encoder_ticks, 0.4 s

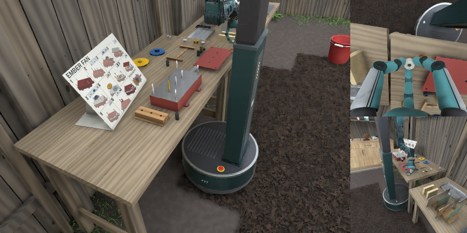R joints 89 -2 94 -17 -56 -152, 59 -346 867, 0 1 -100, 38 93 1, 18, tips 0 -16 152, 17 10 152, -14 8 152. Torso joints 835. Base. Camera -361 1184 1543, 39 -66 -64, -88 -46 -6
3062,2020,3115,1850,1416,321,18,0,-16,152,17,10,152,-14,8,152,835,0,0,2048

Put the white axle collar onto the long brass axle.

2889,1960,3261,1759,1191,568,3,0,-7,148,6,4,147,-3,2,146,835,0,0,2048
